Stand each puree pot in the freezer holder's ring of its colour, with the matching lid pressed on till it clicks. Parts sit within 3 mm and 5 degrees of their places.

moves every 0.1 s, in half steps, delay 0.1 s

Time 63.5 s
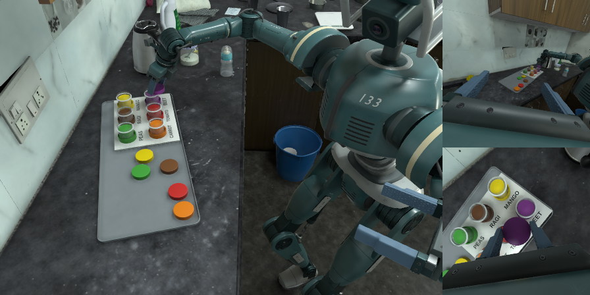C542 R440671522461590518544501590056e525627550 L554603333421507561561517577110e622668318

R490522540501494502500
R496518517
R500506504
hold
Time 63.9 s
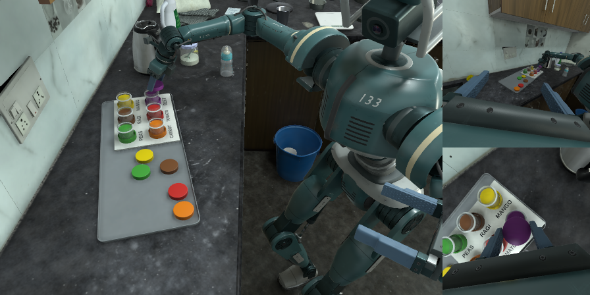C542 R438675529460590517540501591056e529625552 L554603333421507561561517577110e622668318

hold
R484506504
R471514509
R474520510
R481522507
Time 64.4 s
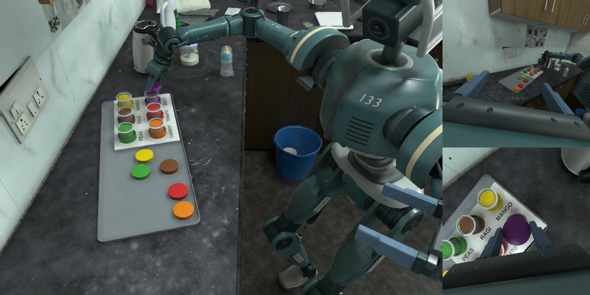C542 R435676530460590517541501591056e527626551 L555603333421507561561517577110e622668318

R491520505
R498518501
R500516500
R500516500
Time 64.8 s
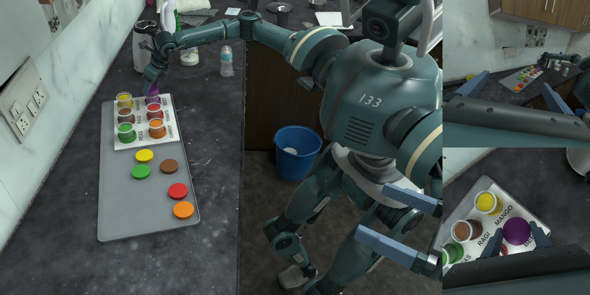C542 R433680531460590517541501591056e525628550 L554603333421507561561517577110e622668318

R500512500499498498500
hold
hold
R500502500
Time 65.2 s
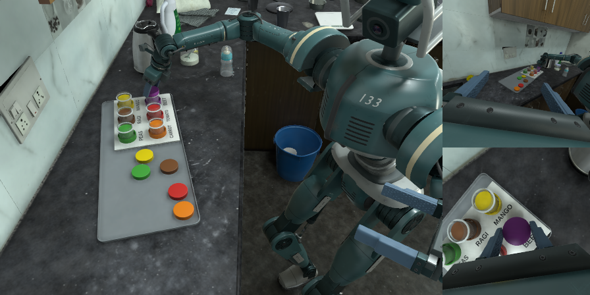C542 R433682531460590517540501592056e525628550 L555603333421507561561517577110e622668318

R500502500500500500513
hold
hold
hold
R502496499
